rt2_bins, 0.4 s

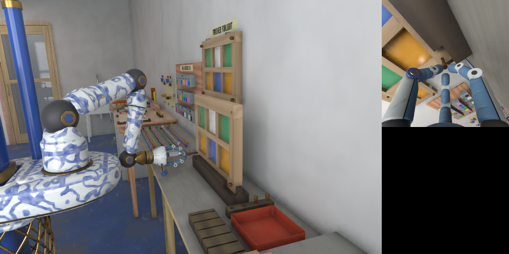R 509 183 877, 99 13 -10, -16 90 -41, 12, tips 0 -14 145, 13 7 146, -11 7 146. Base. Camera 231 -914 1263, 27 94 -22, 96 -29 -4

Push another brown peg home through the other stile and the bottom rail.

0 128 127 128 128 128 128 242 128 131 128 126 127 128 130 126 128 128 128 128
